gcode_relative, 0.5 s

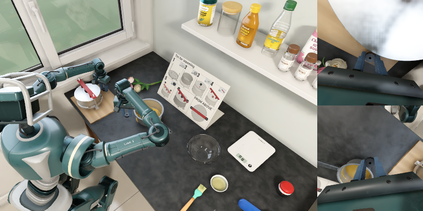R 394 -223 147, 0 0 -100, -26 96 0, 25. L 619 79 27, 0 -1 -100, 16 99 -1, 27. Base. Camera -265 -668 1091, 62 24 -75, 37 -93 1

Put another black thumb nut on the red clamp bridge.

T1 G91 G1 X0.0 Y0.0 Z0.0 A0.0 B0.0 C0.0 S0.0
T2 G91 G1 X0.0 Y-0.2 Z17.8 A0.0 B0.0 C0.0 S0.0
